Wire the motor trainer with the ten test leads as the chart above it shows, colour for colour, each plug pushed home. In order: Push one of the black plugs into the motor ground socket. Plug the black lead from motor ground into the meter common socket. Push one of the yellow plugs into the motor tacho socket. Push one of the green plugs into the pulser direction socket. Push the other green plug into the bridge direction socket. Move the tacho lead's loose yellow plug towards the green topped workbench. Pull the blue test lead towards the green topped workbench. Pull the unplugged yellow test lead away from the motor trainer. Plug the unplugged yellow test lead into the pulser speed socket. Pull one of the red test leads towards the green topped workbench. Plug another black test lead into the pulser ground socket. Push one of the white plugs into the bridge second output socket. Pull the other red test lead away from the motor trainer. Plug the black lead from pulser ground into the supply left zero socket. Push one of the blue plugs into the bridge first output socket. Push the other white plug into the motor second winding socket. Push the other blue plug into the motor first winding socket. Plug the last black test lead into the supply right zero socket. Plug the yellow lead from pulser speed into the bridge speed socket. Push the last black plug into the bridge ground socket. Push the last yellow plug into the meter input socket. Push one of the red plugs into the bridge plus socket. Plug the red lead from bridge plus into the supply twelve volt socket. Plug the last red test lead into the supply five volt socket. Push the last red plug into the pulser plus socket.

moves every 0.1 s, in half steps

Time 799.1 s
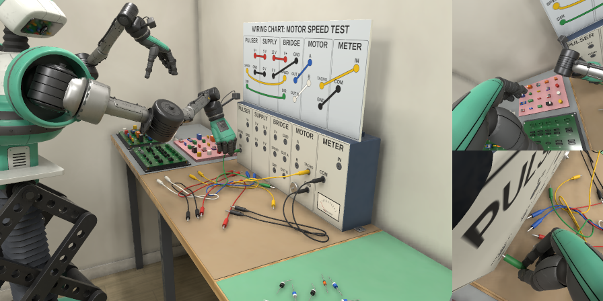C519 R502615588506591541546534418000t515538625i516556626m507544574r491540566l479539560e453566512 L440542590500600500430500428096t515512623i521394624m504394625r487393622l472396602e364540612

Rt503528487i506469486m500500497
Rt503529486i506469484m500500497l501500497
Rm500500497r500500497
R502498501t504528487m500500497l501501497
R505496503m500500497r499500497
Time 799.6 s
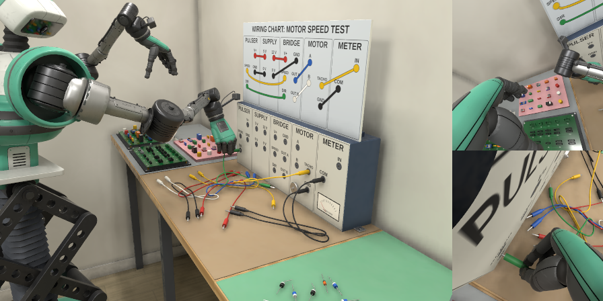C519 R502616588506591541545534418000t515542623i517551625m507544569r491540562l479540556e453567513 L440542590500600500430500428096t515512623i521394624m504394625r487393622l472396602e364540612

R506496506i505473486m500500497r499500497l500500498
R508494507m500500497l500500498
R508494507m500500497r500501497l500500498
R509494505
Rt505524488m500501498l500501498
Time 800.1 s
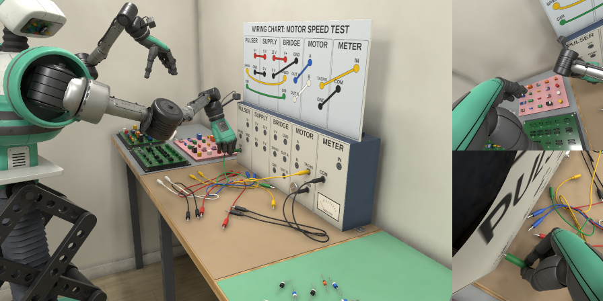C519 R502616589506591540545534417000t513544623i517552626m507544565r490540558l479540553e453566514 L440542590500600500430500428096t515512623i521394624m504394625r487393622l472396602e364540612

hold
Rm500501498r500501499
R509494505
R510494506
R512492507r499501499l500501499
R514492508
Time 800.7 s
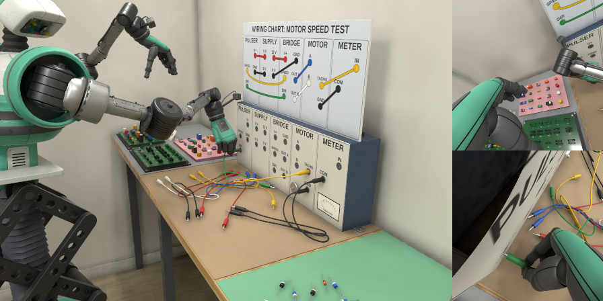C519 R502616589506591540545534417000t512545622i516553626m507545562r490542556l478542551e452566515 L440542590500600500430500428096t515512623i521394624m504394625r487393622l472396602e364540612

R515492509
R517492510
R518492513
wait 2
R517492510
hold
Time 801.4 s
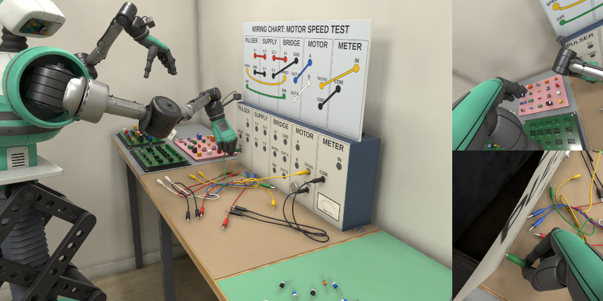C519 R502616590506591540544533417000t512545622i516553626m507545562r489542556l478542551e452565516 L440542589501600500430501428096t515512623i521394624m504394625r487393622l472396602e364540612

hold
R519492511
R521492512
R522492513
R524494514
hold
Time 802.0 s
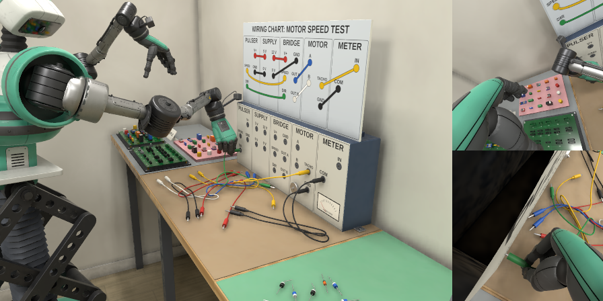C519 R503616590506592540544534417000t511545622i516553626m507545562r489542556l478542551e452565517 L440542589501600500430501428096t515512623i521394624m504394625r487393622l472396602e364540612

hold
hold
R525492513t507524488i506469483r500501500
hold
R527490514
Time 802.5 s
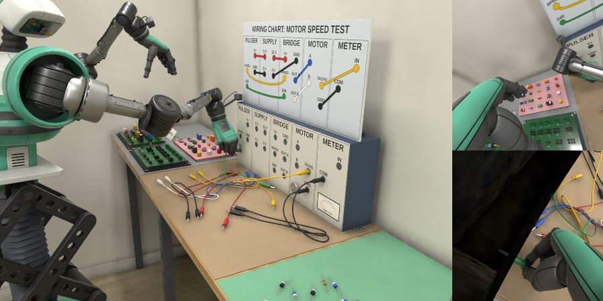C519 R504616590506591540544534417000t511545622i516553626m507545562r490543556l478542550e451564517 L440542590501600500430501428096t515512623i521394624m504394625r487393622l472396602e364540612

R523488512
R522488511
hold
hold
R516488505
R510490499t506515493i504478489m500500502r500499502l500499501
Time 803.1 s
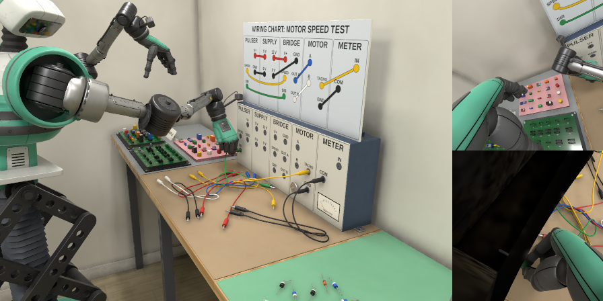C519 R504616590506592540544534417000t511545622i516553626m507545562r490543556l478542550e451564517 L440542590501600500430501428096t515512623i521394624m504394625r487393622l472396602e364540612

R505490496t505498499i501497497m500499507r500499504l501498505
R501490494t504486502i499510500m499500507r501497507l501498508
R498486492t503485502i498513500m499498508r500498508l501499505
R493482489t502485502i498513500m500500505r500499505
R487480483t500494501i499507500m500499504r500500502l500500502
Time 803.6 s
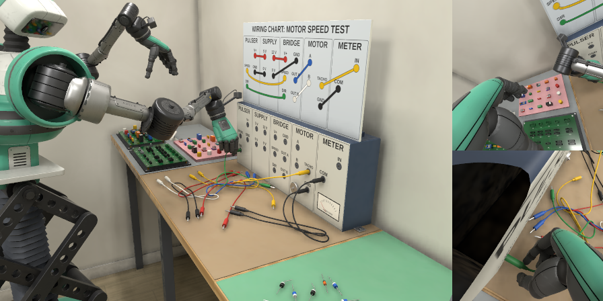C519 R503614589507591541545534418008t515530624i515564625m506543572r490540565l479540557e453566513 L441542590500600500430500428096t515512623i521394624m504394625r487393622l472396602e364540612

R482474483t500499500i500501500m500500502r500500502
R470468484r500500501e515504471
R456468483498502499500e512504472
R460476465493508496500l501499501
R476486446486516492500
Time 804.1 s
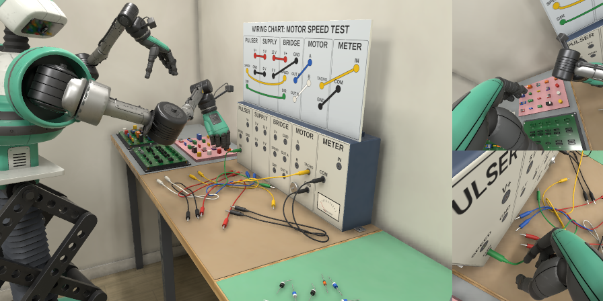C519 R495607583509591539544532416010t515529624i515565625m506543574r490540566l479539559e456567506 L441542590500600500430500428096t515512623i521394624m504394625r487393622l472396602e364540612

R502504431479524488500
R522516424478526487500e513496475
R533524422478526487500e522476471
R536522424477526488500e527460474
R534520427477524488500e522460483
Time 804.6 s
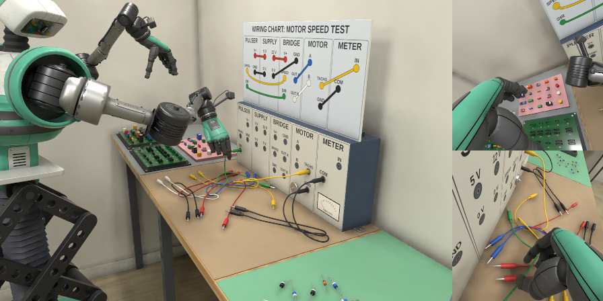C519 R500610566524595521529514405010t515529624i515565625m506543574r490540566l479539560e460564499 L441542590500600500430500428096t515512623i521394624m504394625r487393622l472396602e364540612

R531518432480522490500e516468484
R526514441487514495500e512480477
R523514451e509494473
R513508470497502501500
hold
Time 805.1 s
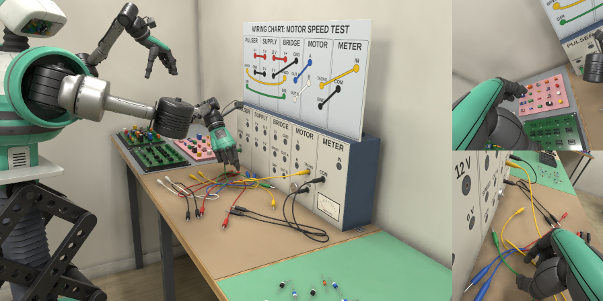C519 R507615550531595506517501401010t515529624i515565625m506543574r490540566l479539560e463560494 L441542590500600500430500428096t515512623i521394624m504394625r487393622l472396602e364540612

R498498499
hold
hold
R513510501501500498500
R523520504499500497500
